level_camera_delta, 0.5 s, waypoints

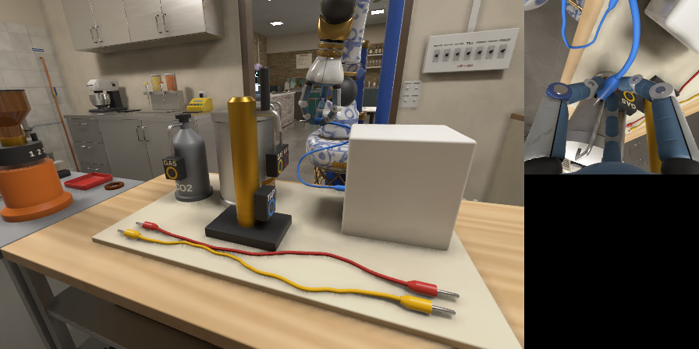R 141 89 649, -11 98 15, -35 11 -93, 17, tips 0 -18 146, 15 8 144, -11 8 145. Base. Camera 1114, -1 34 94, 100 4 0

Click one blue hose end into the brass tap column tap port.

R449563333513497497486t500525485i489484491m508482491 B500500500
